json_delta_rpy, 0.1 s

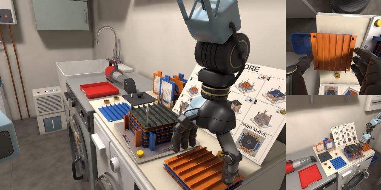R 510 -384 74, 2 -1 -100, 33 94 0, 124, tips 0 -75 176, 30 72 178, 0 72 178, -30 72 178. Base. Camera 92 -519 402, 71 60 -36, 65 -76 3

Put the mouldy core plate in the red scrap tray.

{"arm": {"position": {"x": 1.0, "y": 2.9, "z": 14.7}, "rotation": {"roll": -0.1, "pitch": -0.1, "yaw": -3.0}, "grip": 0.80, "index": {"index_x": 0.0, "index_y": -1.0, "index_z": -0.2}, "middle": {"middle_x": 0.0, "middle_y": -1.5, "middle_z": 0.2}}}
